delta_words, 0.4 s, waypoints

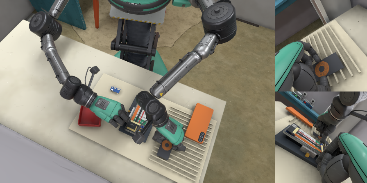R -34 694 223, 46 86 -22, 77 -51 -37, 0, tips 21 44 81, 17 48 124, 6 44 74, -10 40 67, -23 39 60. L 117 710 130, -5 99 -15, -91 2 42, 22, tips 17 -21 107, 17 -72 108, 6 -45 63, -10 -42 56, -22 -42 51. Base. Camera 720, 2 90 44, 100 -2 0

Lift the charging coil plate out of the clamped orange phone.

R down 9 tipaway 0t500500500i500497499m500500500r500500500l500500500 L down 2 near 1 tipaway 0 open 3t498503500i500496500m500501508r500501507l500502505 B500500500
